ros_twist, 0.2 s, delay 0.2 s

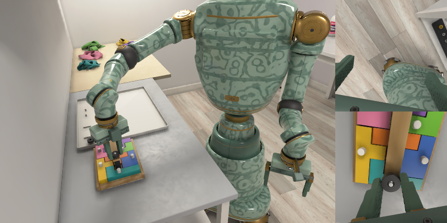R 622 -273 863, 0 -1 -100, -92 40 -1, 28. L 402 254 709, 0 0 -100, 0 -100 0, 110. Base. Camera 1073 196 1373, -75 -42 -51, -45 89 -7

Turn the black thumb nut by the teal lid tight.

right_twist: {linear: {x: 0.000, y: 0.000, z: 0.000}, angular: {x: 0.00, y: 0.00, z: 0.00}}
right_gripper: {position: 0.022}
left_twist: {linear: {x: 0.000, y: 0.000, z: 0.000}, angular: {x: 0.00, y: 0.00, z: 0.00}}
left_gripper: {position: 0.110}
cmd_vel: {linear: {x: 0.000, y: 0.000}, angular: {z: 0.00}}
